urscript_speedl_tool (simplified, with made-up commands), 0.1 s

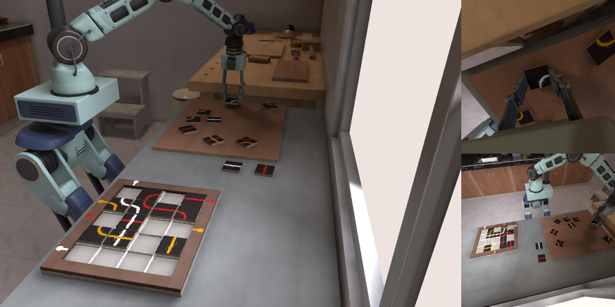R 18 519 1559, 0 100 0, 97 0 -26, 54. Base. Camera 573, 1 45 89, 100 -2 0

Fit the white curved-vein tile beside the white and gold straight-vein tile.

speedl(in_tool([-0.187, 0.003, -0.060, -0.01, 0.01, 0.58]), a=5)
rq_move(167)
set_base([0.000, 0.000, 0.00])
